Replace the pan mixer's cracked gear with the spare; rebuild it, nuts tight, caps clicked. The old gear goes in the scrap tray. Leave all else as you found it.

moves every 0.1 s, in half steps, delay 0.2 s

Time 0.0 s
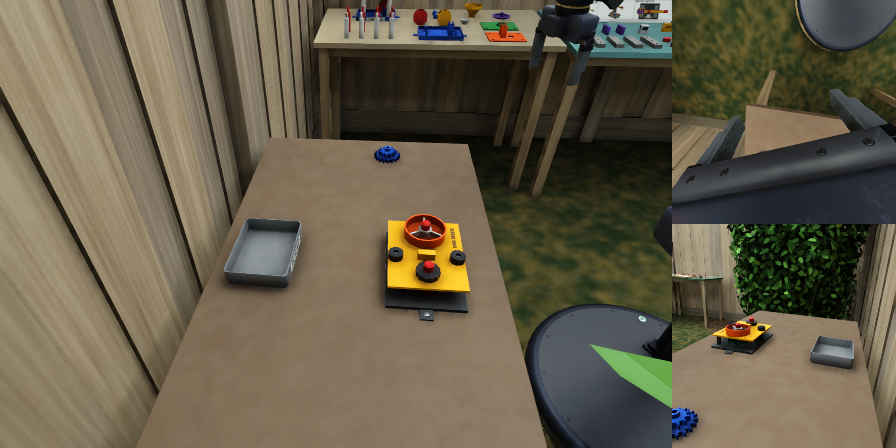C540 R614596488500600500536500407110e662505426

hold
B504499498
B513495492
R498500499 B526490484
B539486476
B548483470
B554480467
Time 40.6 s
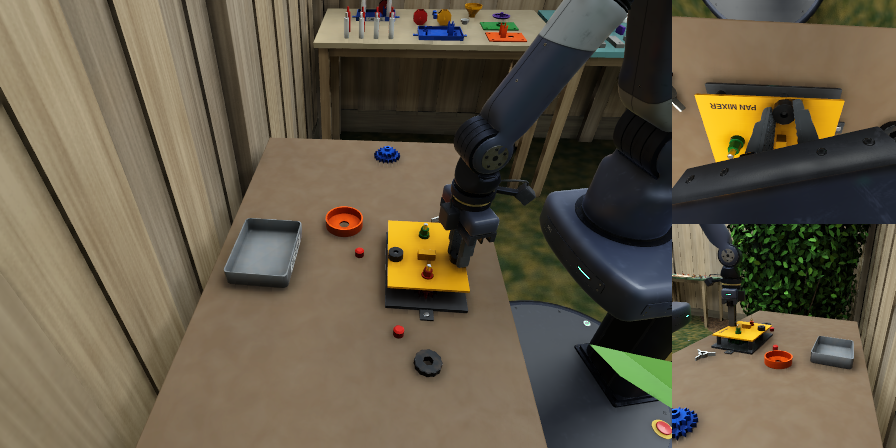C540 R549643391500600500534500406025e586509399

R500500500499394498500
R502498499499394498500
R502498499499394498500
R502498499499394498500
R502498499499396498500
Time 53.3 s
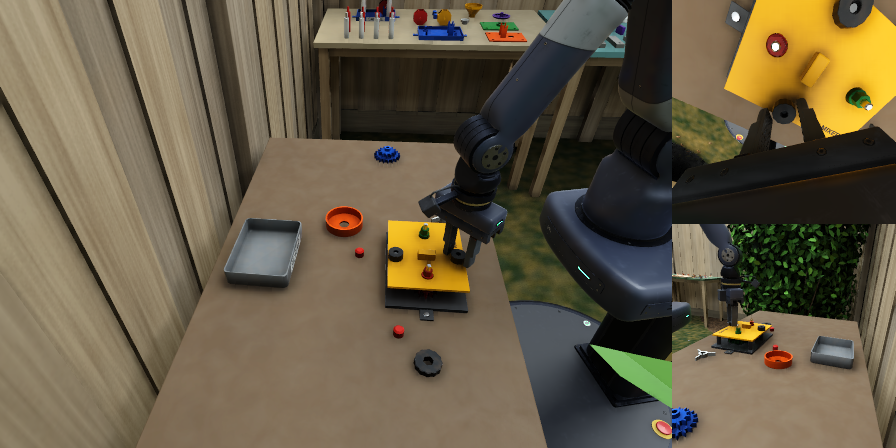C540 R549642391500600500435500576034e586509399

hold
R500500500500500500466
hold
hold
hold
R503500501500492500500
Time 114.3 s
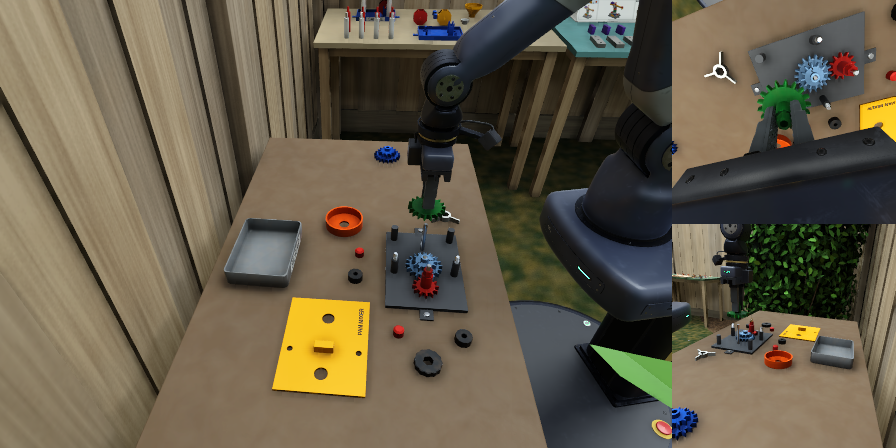C540 R536624411500600500491500400019e594505409

R472552582
R474554581
R478554567
R484552551
R490550532
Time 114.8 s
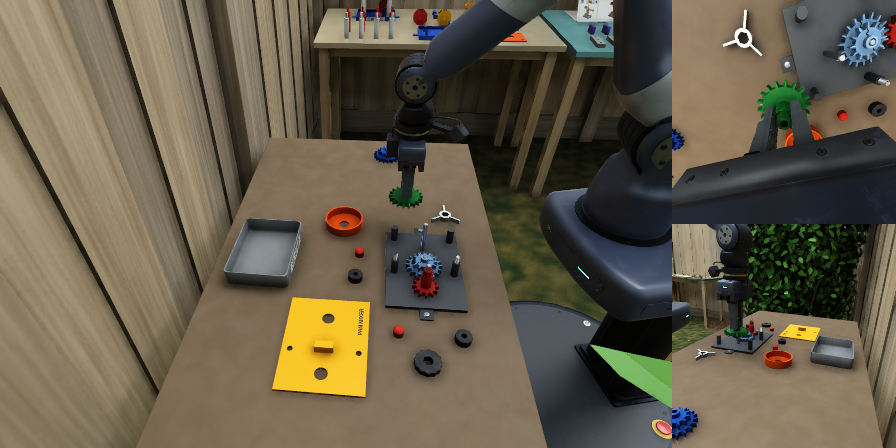C540 R529634431500600500491500400019e581512419

R495546516
R500538504
R503526501
hold
R502502499
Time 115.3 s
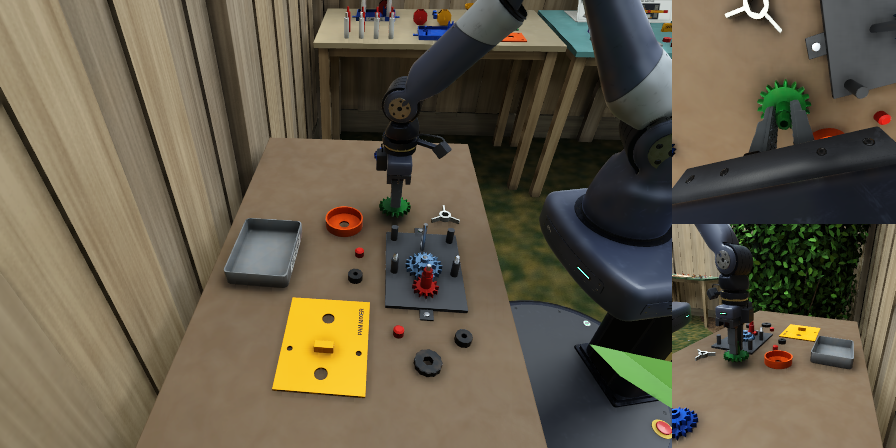C540 R526647439500600500491500400019e572520425

hold
hold
R502502499500500500513
hold
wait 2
R501490502
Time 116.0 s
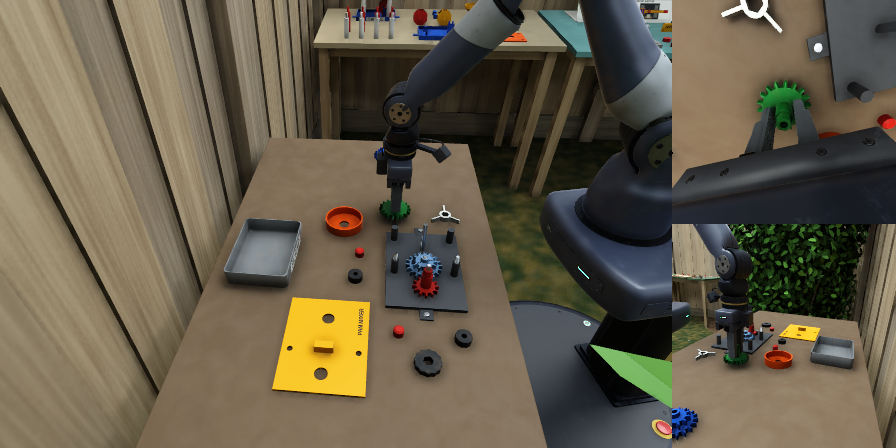C540 R526649439500600500491500400032e571520425

R501474502
R500454500498500501496
R500440500
R505438484
R511446456
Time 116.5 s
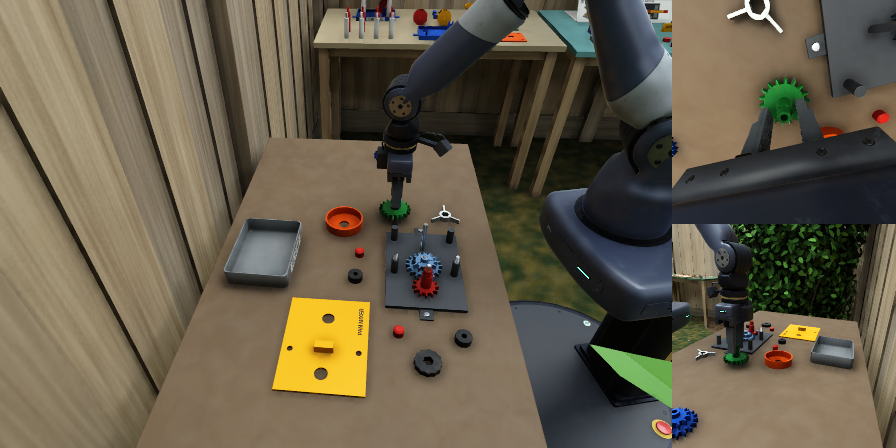C540 R526642439500600500491500400028e576516424

R514460427
R519478409
R523494400
R522498399
R521500397
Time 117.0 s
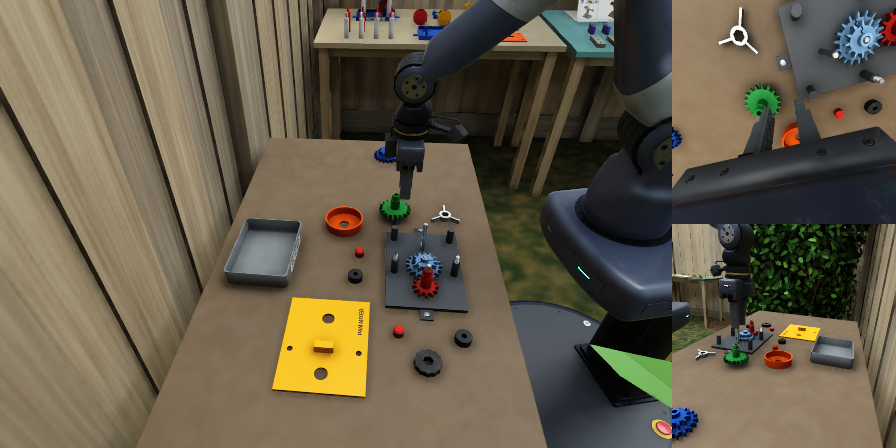C540 R529632425500600500491500400028e584510415

R522504399
R520520416
R512542449
R505556475
R503556492
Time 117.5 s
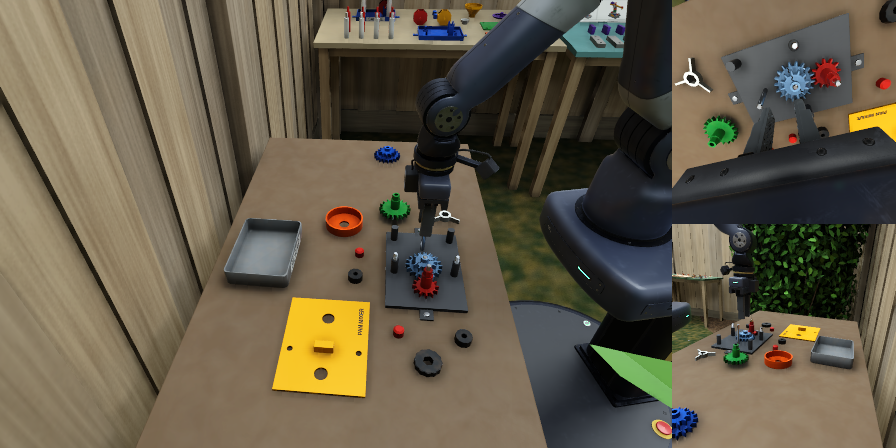C540 R535635398500600500491500400028e584509402

R502548499500500500500
R501534502
R501520502
hold
hold
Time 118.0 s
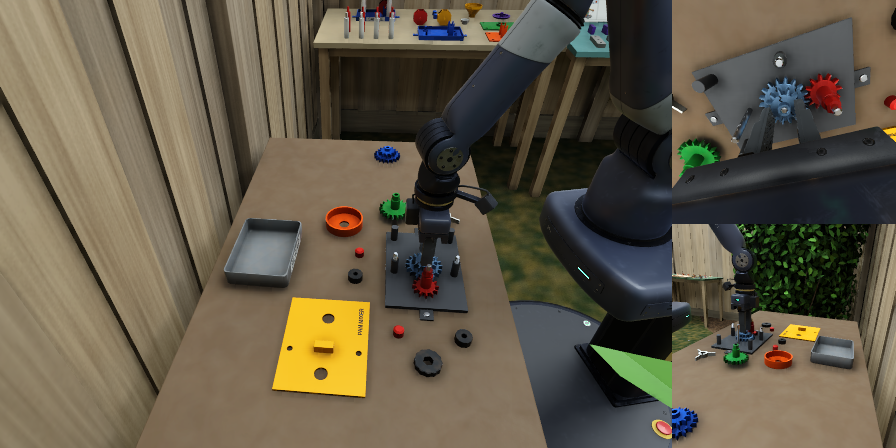C540 R535647396500600500491500400028e576514401

hold
R502498499500500500472
hold
hold
R501500502
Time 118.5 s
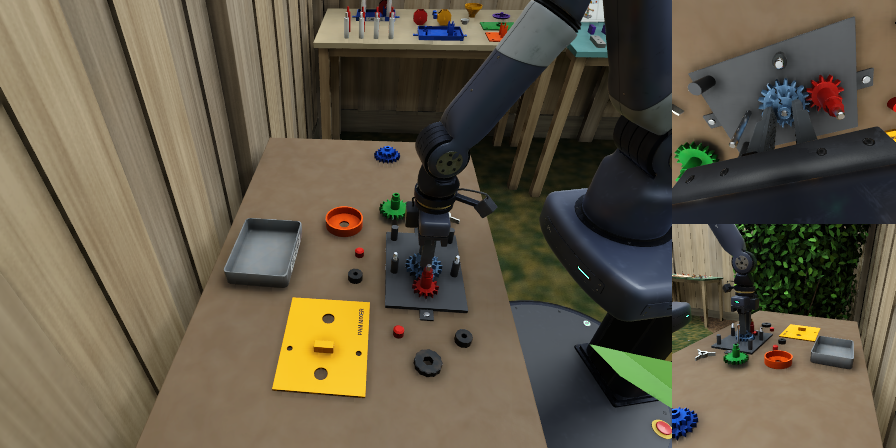C540 R535648396500600500491500400015e575515401

hold
hold
R501490502
R501474502
R500456500
R500446500
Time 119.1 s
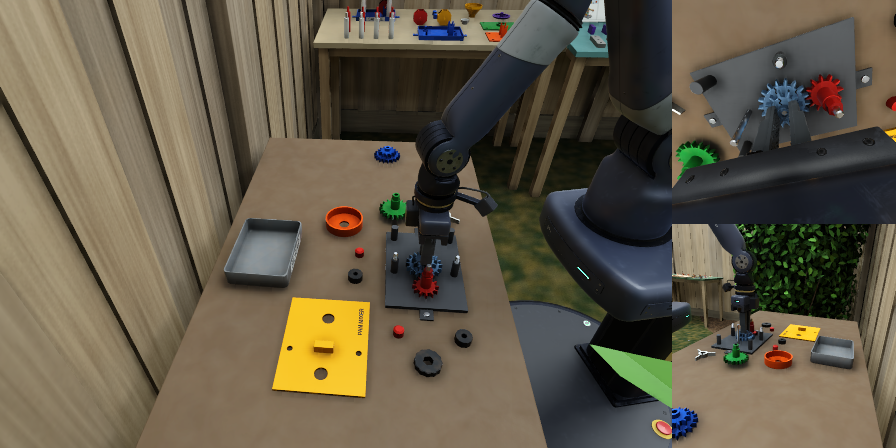C540 R535646396500600500491500400015e576515401

R488442504
R467444510
R438458516500498500500
R413480520
R398496525500498500500
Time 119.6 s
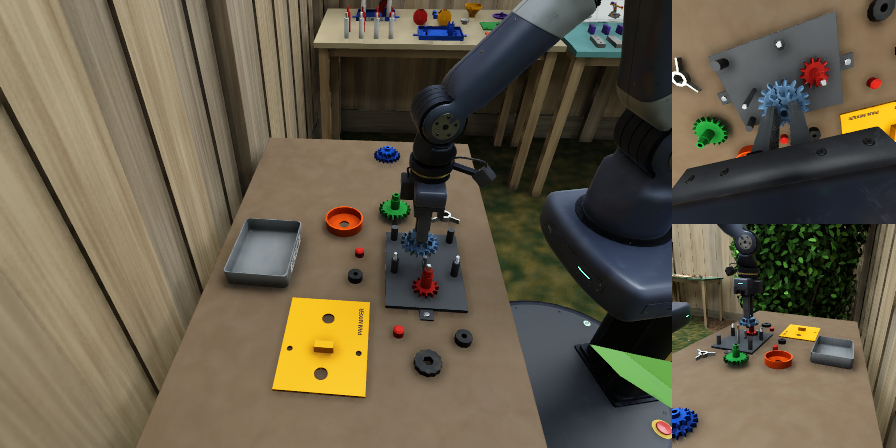C540 R530632397500600500491500400015e585509402

R393500528500496500500
R395500527
R392500526501496502500
R392500526
R394500525499496503500
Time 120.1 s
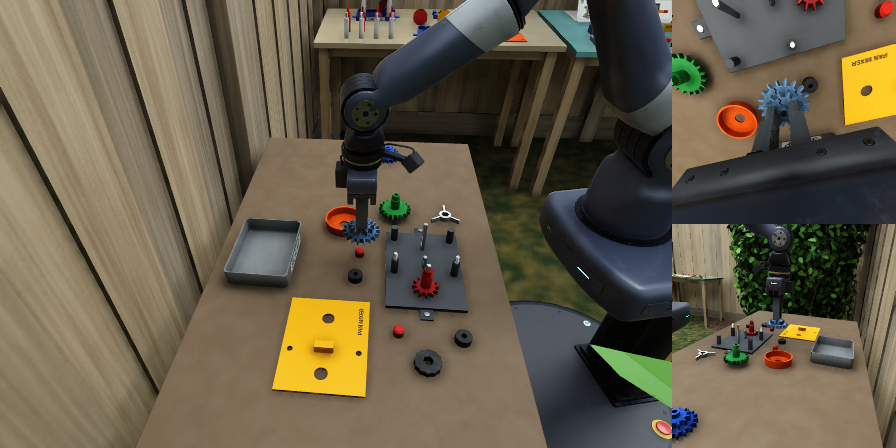C540 R503631403501600500494500400015e570519405

R394498525
R398498525501498502500
R405500524501496502500
R416502521
R436508515
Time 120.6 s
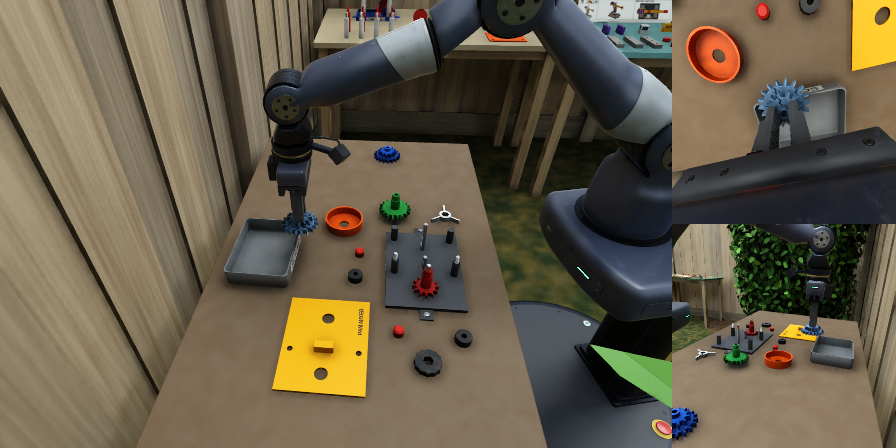C540 R474631410501600500497500400015e553537408

R458518510499498503500
R479518507
R491508505
hold
hold
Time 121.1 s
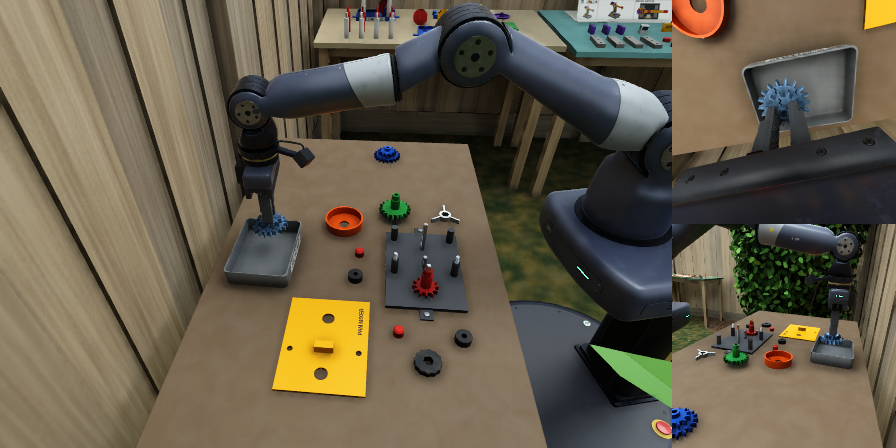C540 R461635413500600500499500400015e543555411

R502498499
hold
hold
R502496499
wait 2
R502498499
hold
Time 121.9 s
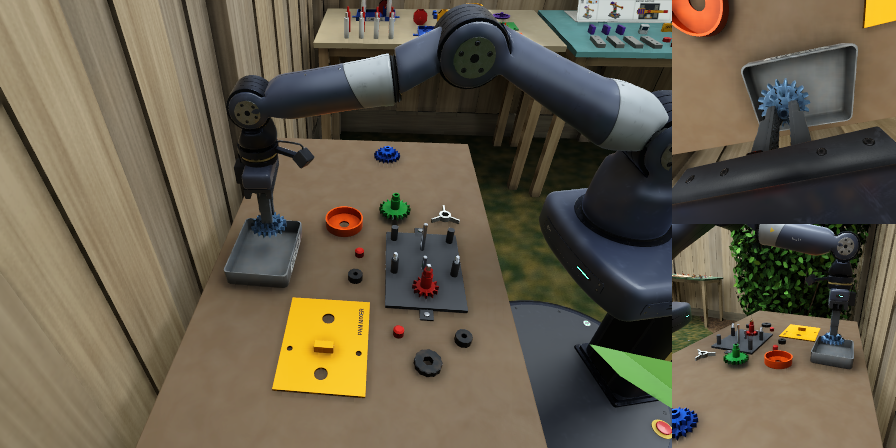C540 R461634413500600500499500400015e543555410

R502500499
R503512501
R503524501
R503536501
R503542501
R501542502
R501534502
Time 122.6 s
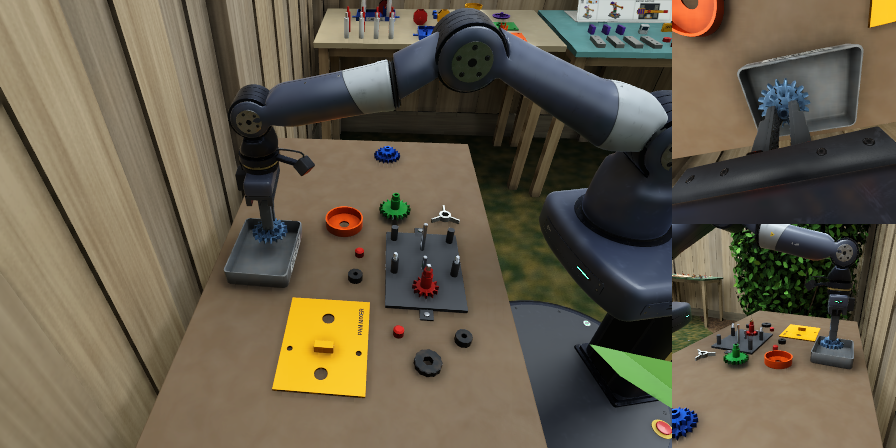C540 R461641413500600500499500400015e542558410

R502524499
R502516499
hold
hold
R503502501502500499513
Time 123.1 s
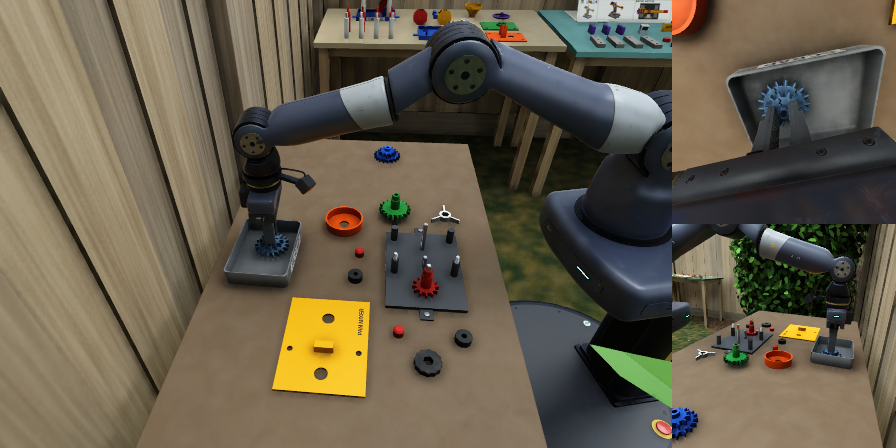C540 R461648413500600500499500400015e541561410

hold
hold
hold
R500494500
R500480500
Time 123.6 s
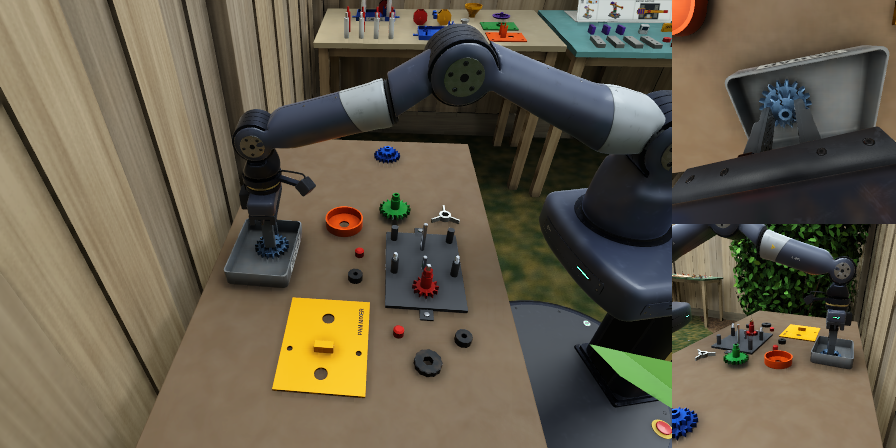C540 R461649413500600500499500400028e540561410

R505462504
R517450520
R531446543
R547464566
R560486582499502498500
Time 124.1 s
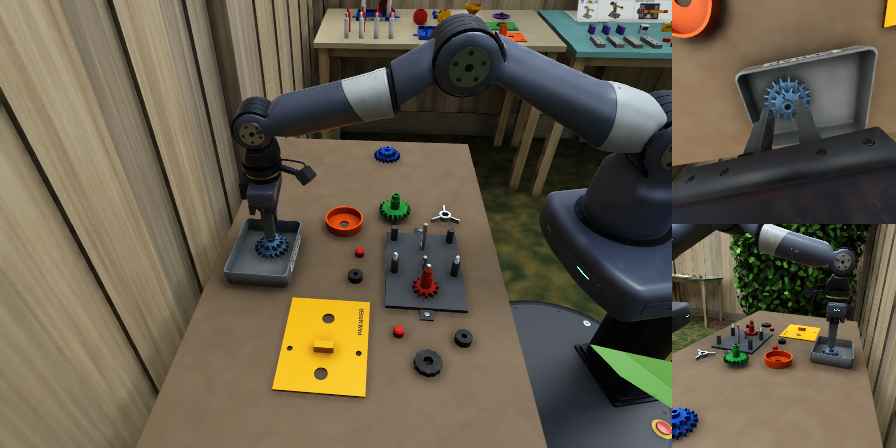C540 R462642415500600501499501400028e542556411

R566500590
R566502590500502500500
R567500591500504500500
R567500591
R566502590500502500500
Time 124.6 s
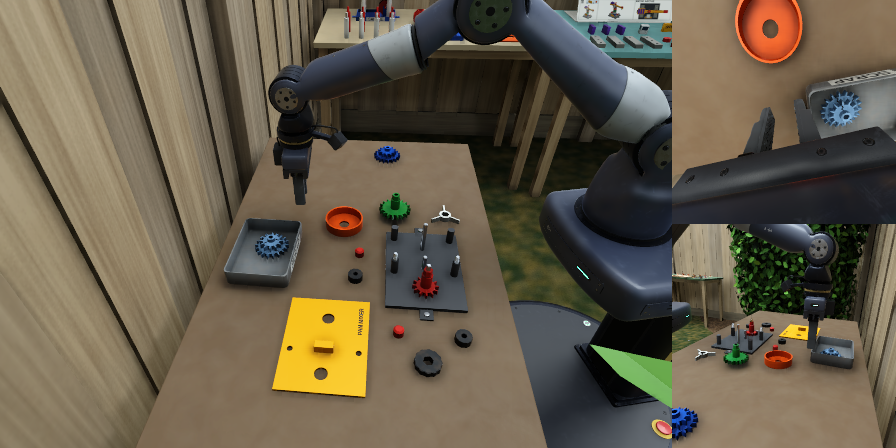C540 R479638438500600500497500400028e553539424

R566502590500502500500
R566500590
R566500590500502500500
R565500588500504500500
R566502590502504499500
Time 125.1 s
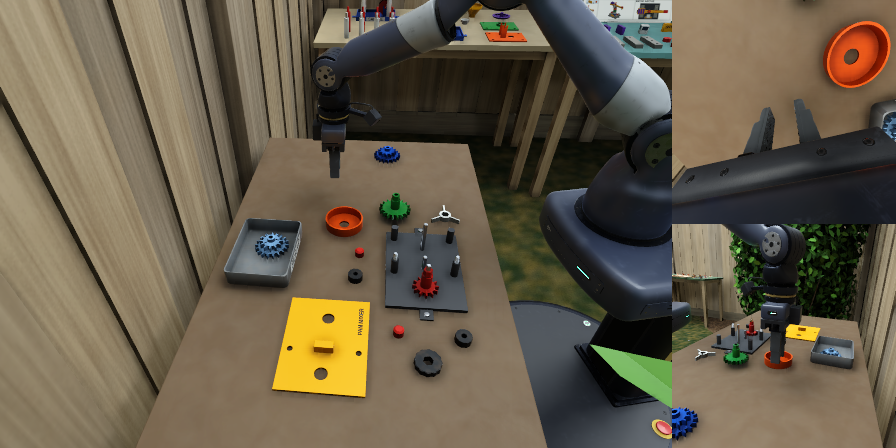C540 R495639461500600499496499400028e560534435

R566502590
R565500588500502500500
R565500588500502500500
R560500582502502499500
R552502570502502499500
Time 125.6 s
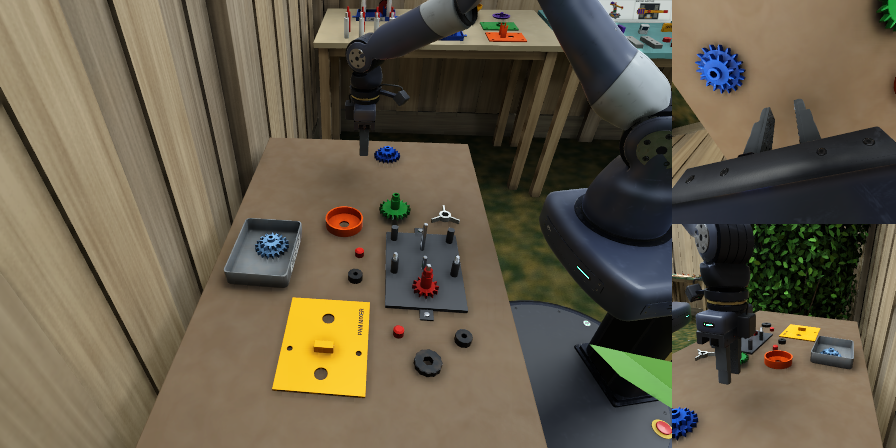C540 R512639485500600499493499400028e569532447

R543506557500502500500
R533512542500502500500
R520518526
R510514511
R504504503
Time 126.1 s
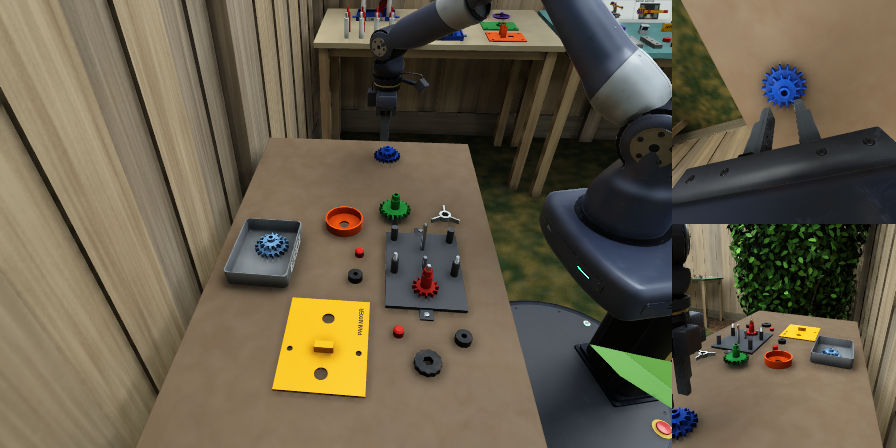C540 R525641503500600499491499400028e575534456

hold
hold
R503506485
R507514474
R505520479
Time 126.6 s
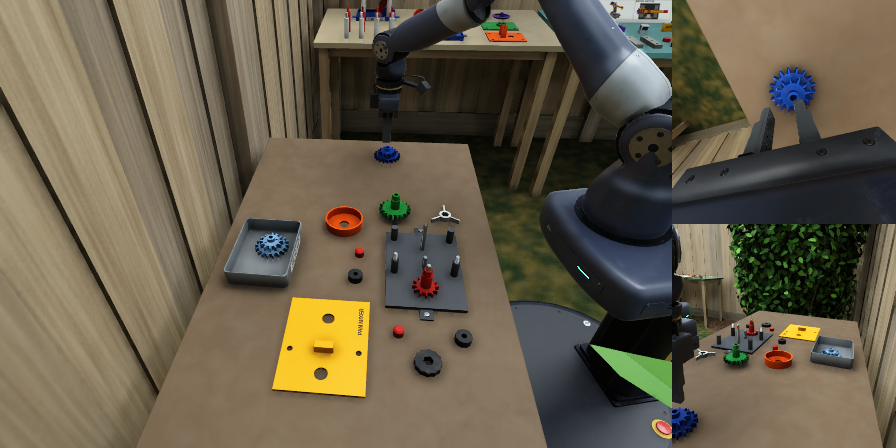C540 R527644504500600499491500400028e575534457

R503522492
R501520497
R502516499
hold
hold
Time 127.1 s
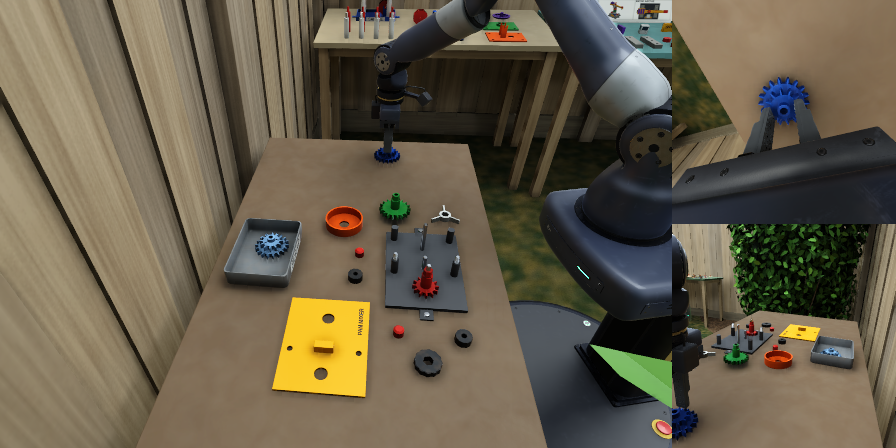C540 R527649501500600500491500400028e574535457

hold
R502498499501502502472
hold
R502500499500500500500
hold
hold
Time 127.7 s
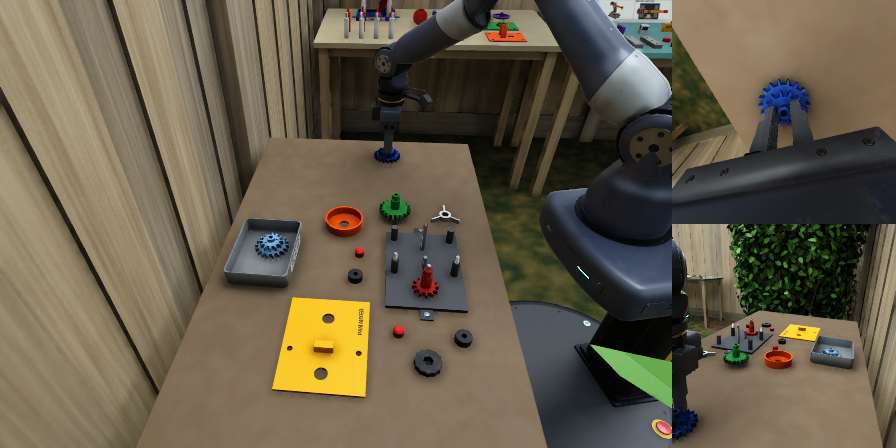C540 R527649501500600500490500400015e574536458

hold
R501490497
R501474497
R501458484
R502450461500498500500
R505456432
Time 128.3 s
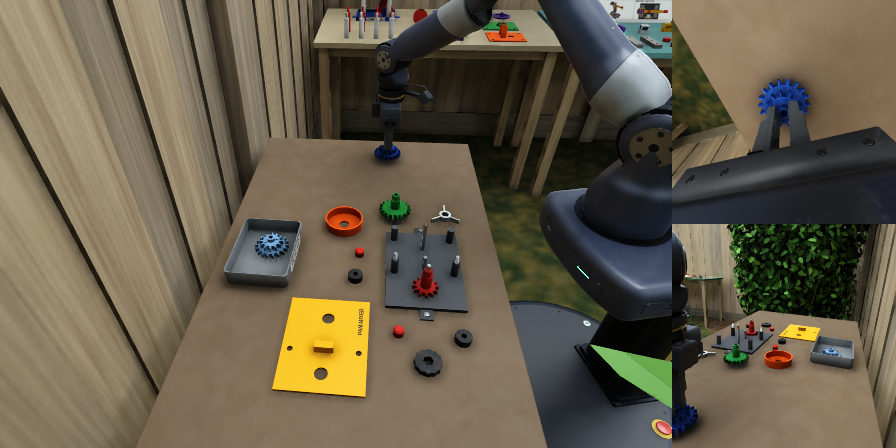C540 R527646500500600500490500400014e575534457

R507468409500498500500
R508478397500498500500
R509480394500498500500
R509482394500496500500
R509482394
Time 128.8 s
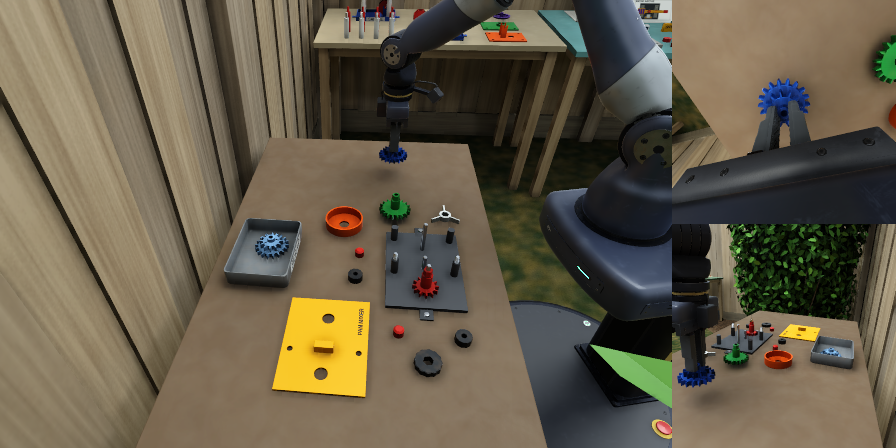C540 R529637479500600500492500400014e578522444

R509482396497498499500
R509482394497496499500
R509482394
R507482395500498500500
R507482395500498500500
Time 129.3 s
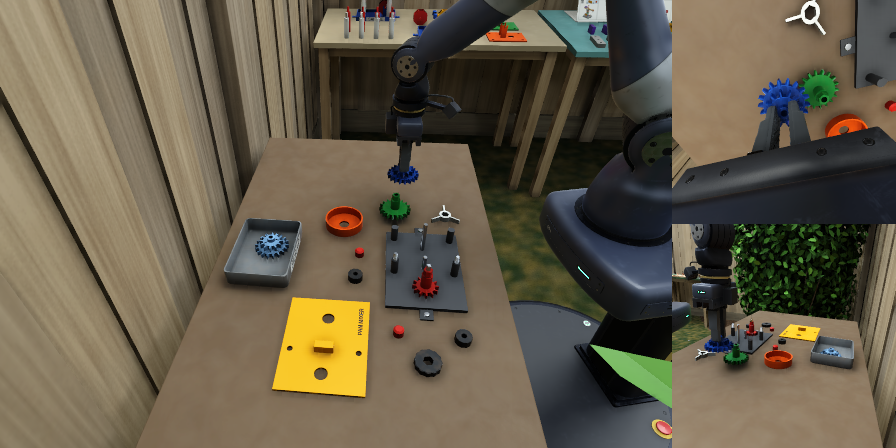C540 R531632450500600500496500400014e583513428

R509484394498496501500
R509484396498496501500
R508482397
R507482395499498498500
R507484395
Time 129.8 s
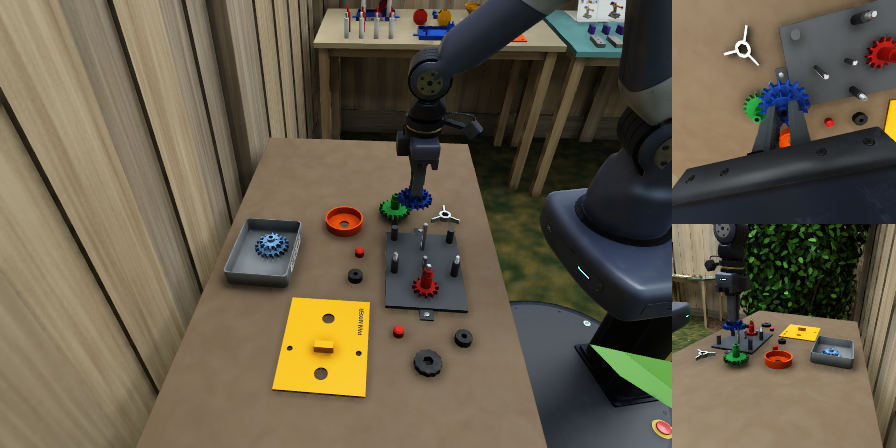C540 R533628422500600501498501400014e589507414

R507496404498498501500
R507520422498496501500
R505540448
R501550479
R500548496
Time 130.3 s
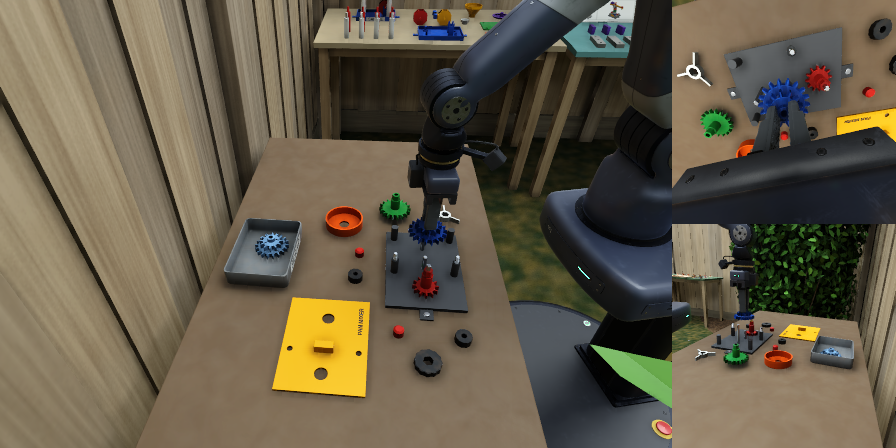C540 R536630396500600501501501400014e589507402

R501538502
R501522502
R501510502
hold
hold
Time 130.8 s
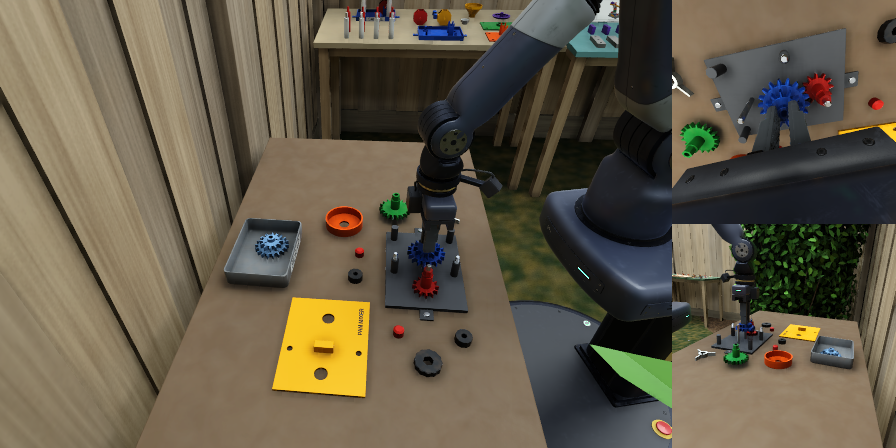C540 R535639395500600500500500400014e582511401

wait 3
R499498503
hold
R501500502
hold
hold
R501502502
R502508499500502500500
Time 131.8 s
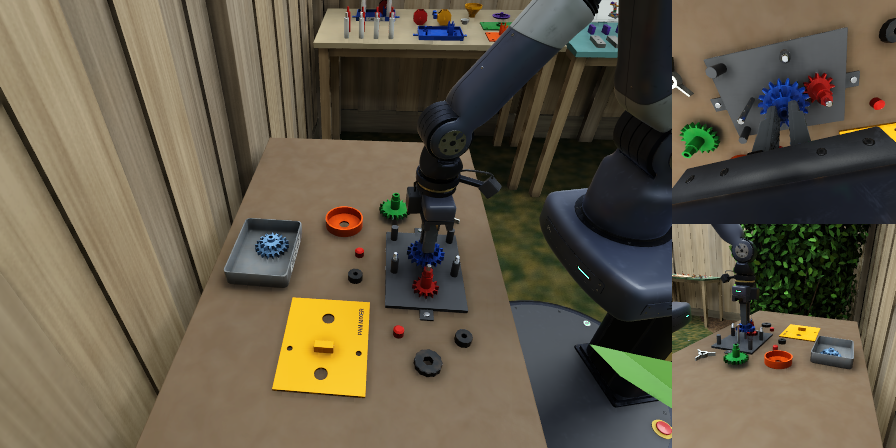C540 R535639396500600500500500400014e582511402

R502510499
R501508502
R501504502
hold
hold
